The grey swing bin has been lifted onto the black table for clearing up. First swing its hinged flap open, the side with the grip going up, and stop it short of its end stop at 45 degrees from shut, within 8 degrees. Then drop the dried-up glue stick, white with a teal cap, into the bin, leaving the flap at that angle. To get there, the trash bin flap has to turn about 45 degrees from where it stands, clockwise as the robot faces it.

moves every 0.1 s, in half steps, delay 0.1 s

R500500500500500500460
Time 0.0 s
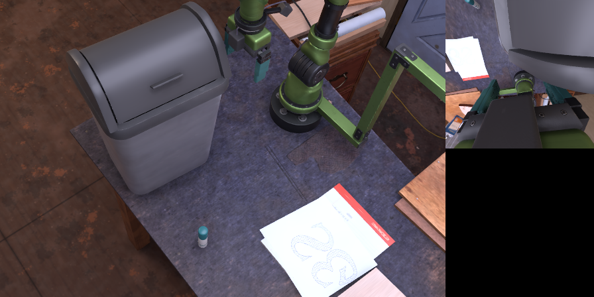C560 R521738446500600500437500578094e580704491

R501498498501500502460
R506492492502500508460
R513484480506498515460
R521476470510496522460
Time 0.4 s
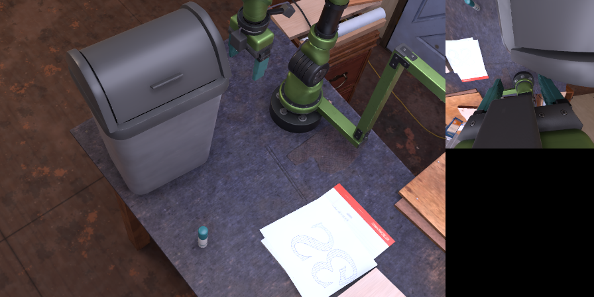C560 R522736445496600501437497577069e580705492

R521470461514496529470
R518464458515496533500
R507464457515496535500
R493466458515496535500
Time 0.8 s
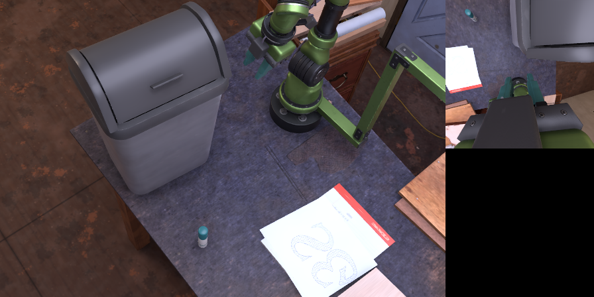C560 R526729437474596511438475574032e581705491

R479468458515496533500
R465470460515494533500
R446472460515494535500
R428472463515496535500
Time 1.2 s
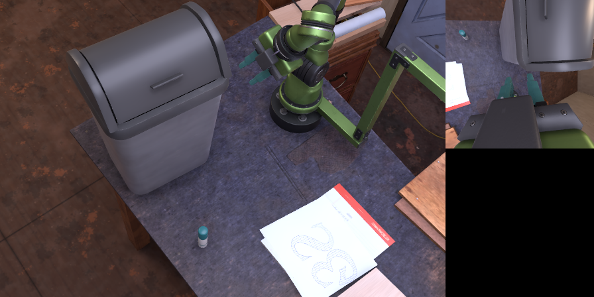C560 R521723428450584520445451567032e576704485

R412474465515496533500
R401478468515494533500
R400482473512496530500
R411486478510496524500
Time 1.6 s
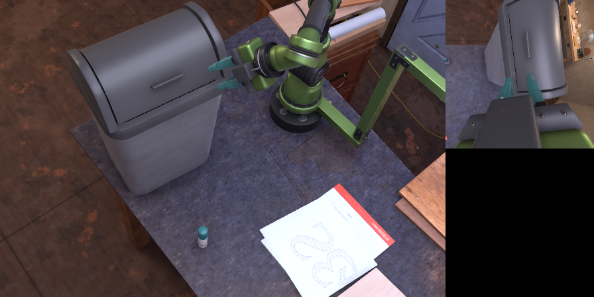C560 R501718420431567527457432559032e567704475

R434490484507498519500
R458494490505498511500
R478496495502498506500
R489498499
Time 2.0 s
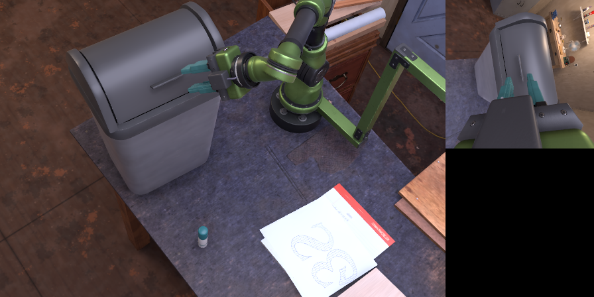C560 R489716417423558529464425555032e561705470

hold
hold
R499500502
R491506504
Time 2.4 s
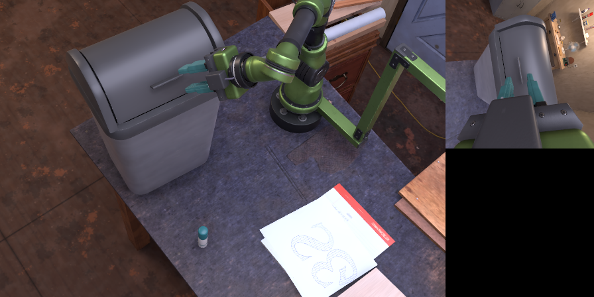C560 R488716417423557528465425555032e561705470

R480516509
R466526513
R459530517502498501500
R467526515
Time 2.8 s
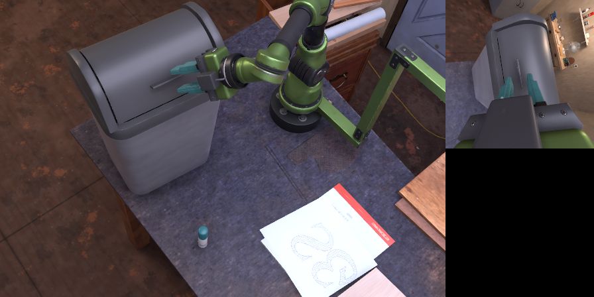C560 R483720419423557528465424555032e561705471

R478516510500500500469
R488508503
R494504502
hold
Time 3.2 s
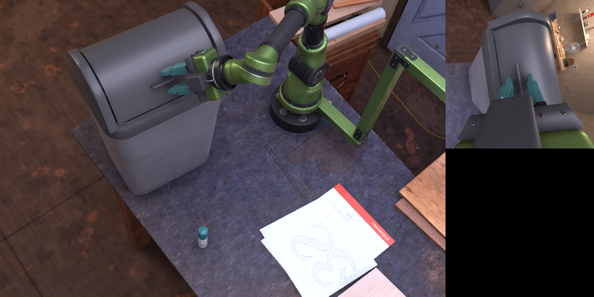C560 R478723421423556528465424555030e560705471

hold
hold
hold
hold
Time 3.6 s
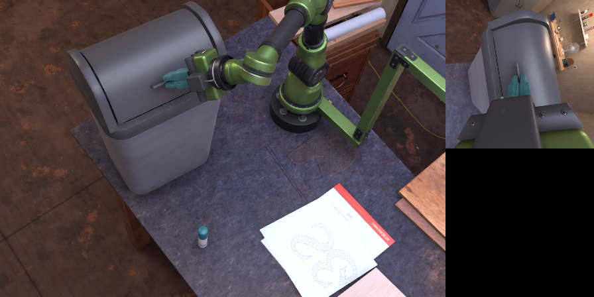C560 R478722421422556529465424554005e560705471

hold
R500500500495500497500
R501494498490500492500
R501488498482500488500
R503482495475500484500
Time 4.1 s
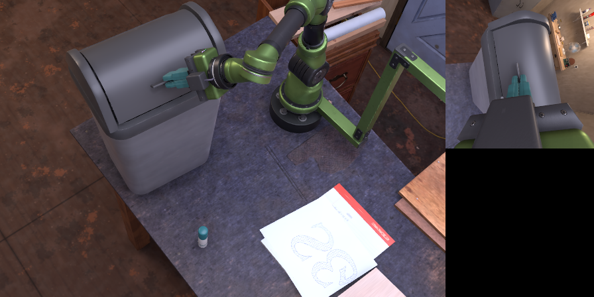C560 R478721421423558527464425556005e560705471

R503476497473500482500
R501474498470498481500
R500474500470500481500
R500474500470500479500
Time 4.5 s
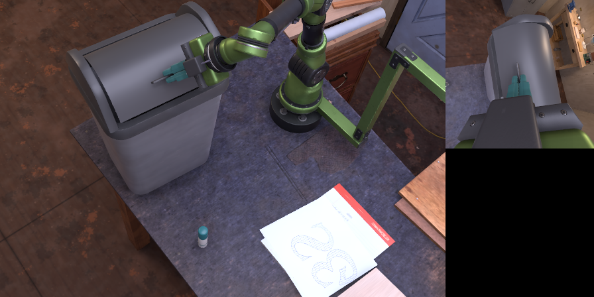C560 R479716420430570516456441568005e559705471

R498474501468500480500
R497474503468500481500
R497474505470500481500
R495474505470500481500
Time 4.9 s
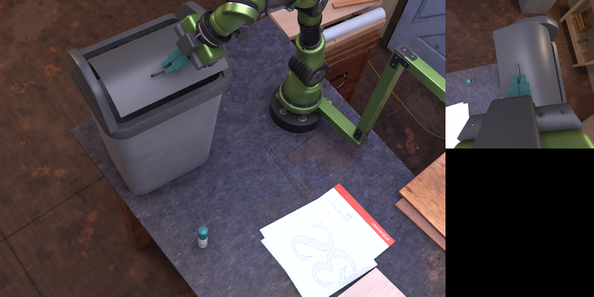C560 R479710420441581500450464578005e555706471

R495478505473500482500
R495482505478500485500
R495488505483500490500
R497492503488500493520
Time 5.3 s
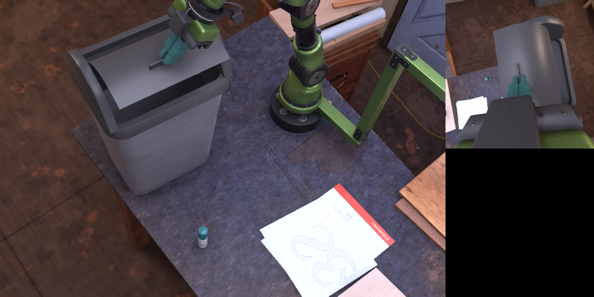C560 R478705422451586484447484583005e550708470

hold
hold
hold
hold
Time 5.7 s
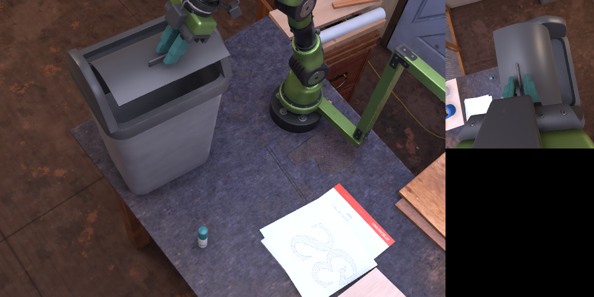C560 R478704422453586480446490584026e548708470

hold
R507490504499500502500
R517478502497500505531
R533472485496502507500
R546478463496508507500
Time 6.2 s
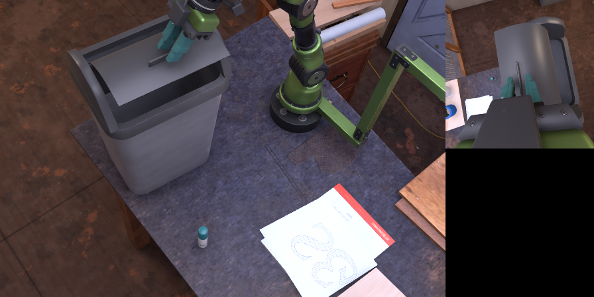C560 R479702422452585479446490584025e550707470

R550498437497514503500
R545520418497518497500
R541540413498520494500
R540550415498522494500
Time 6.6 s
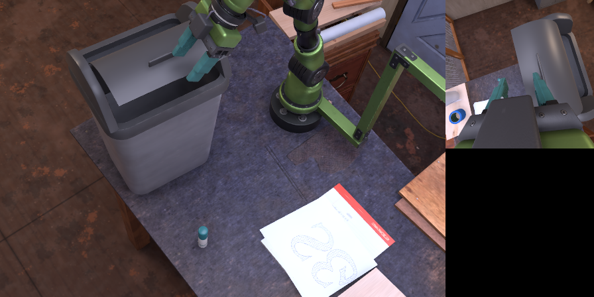C560 R489701410448584481455492589056e552708465

R537562420498524494500
R531572428498524494500
R525584440497522495500
R521592447496522493500
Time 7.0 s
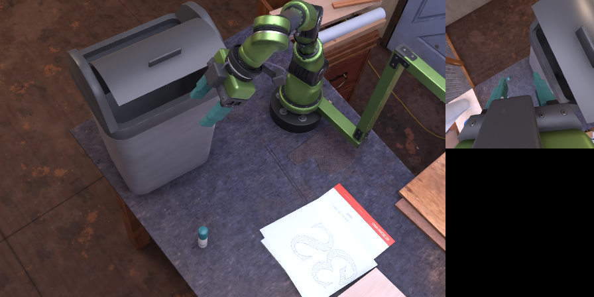C560 R497714393449586490471494595056e553711456

R518596458496520493500
R512602466498520494500
R507604473498520494500e487504497
R507606478497520495500
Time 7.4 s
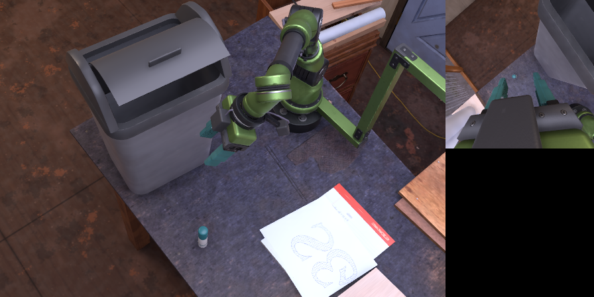C560 R501735384452588496486496599056e553711455

R505606480497520495500
R505606480498520494500
R505608480498520494500
R505606480497518495500
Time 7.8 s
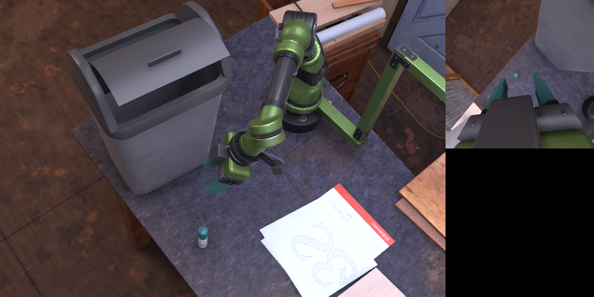C560 R502758379455589502501498600056e550713452

R505606478497518495500
R505606478498520494500
R505606480498520494500e471534462
R506602482497518495500e472536464
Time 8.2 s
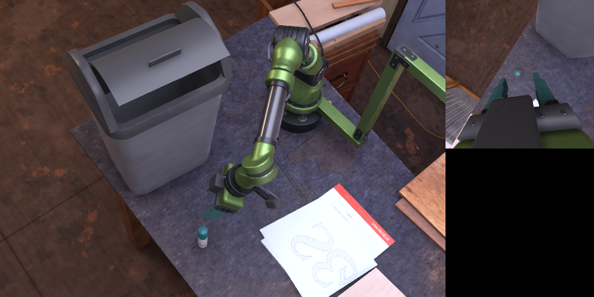C560 R503781374459591507515499599056e545718445

R504590482497516497500e477534467
R502574485497512497500
R501550489499508498500
R502530493499506498500
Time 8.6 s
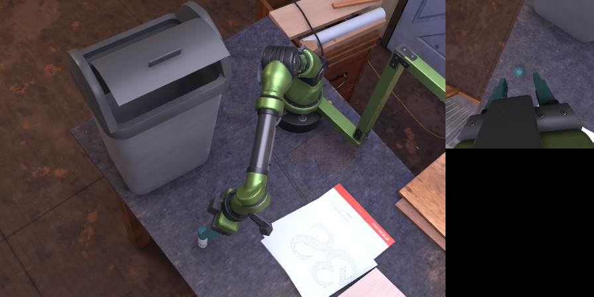C560 R504801371463592510527500596056e540726438

R501514496
hold
hold
R500500500
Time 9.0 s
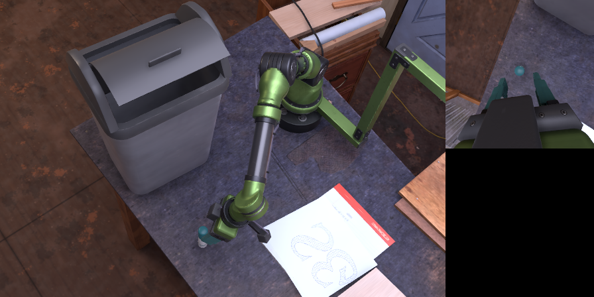C560 R504805370464593511529500596056e540728436

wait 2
R497508503
R493518504
R487534505
R483544505
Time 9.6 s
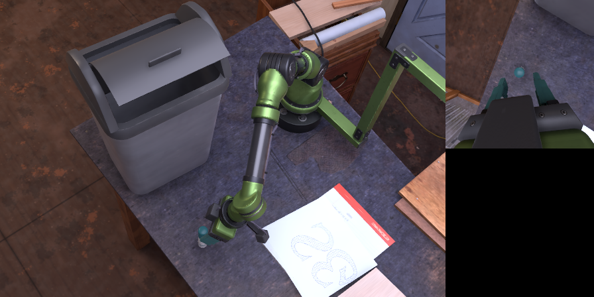C560 R503808370464593511529500596056e539728436

R481548507
R483542507
R487530505
R492518502
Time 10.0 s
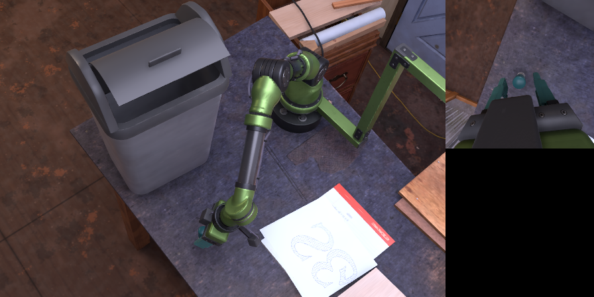C560 R499817372464593511529500596056e536731434

hold
R500502500
R500500500500500500460
R500500500500500500460
R500502500500500500460
hold
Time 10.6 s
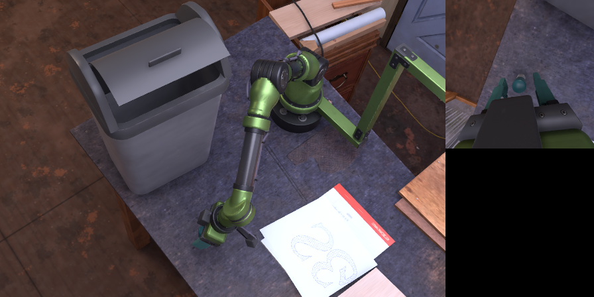C560 R499819372464593511529500596056e535732434

R500500500
R500500500500500500460
R500500500500500500470
hold
